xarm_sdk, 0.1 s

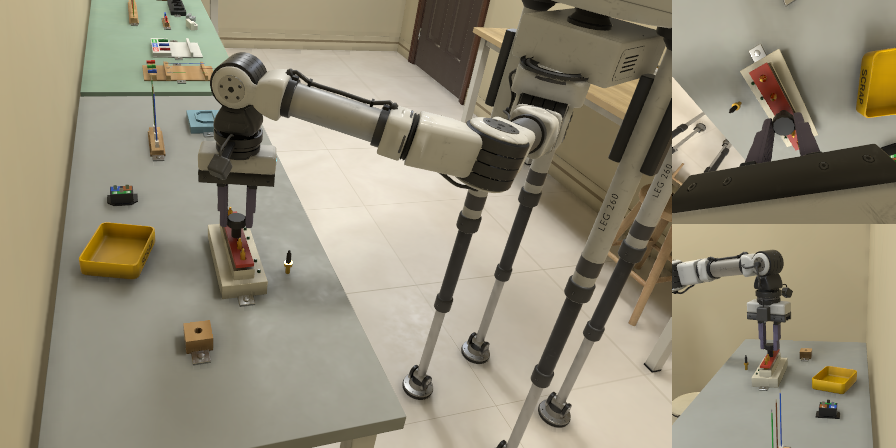R 830 -138 91, 0 0 -100, 81 -59 0, 28. Camera 1245 510 590, -59 -60 -54, -76 64 11
arm.set_servo_cartesian([829.9, -138.5, 90.5, -180.0, -0.1, 54.2])
arm.set_gripper_position(219)

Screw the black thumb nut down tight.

arm.set_servo_cartesian([830.6, -137.5, 91.6, -179.6, 0.2, 25.1])
arm.set_gripper_position(2)
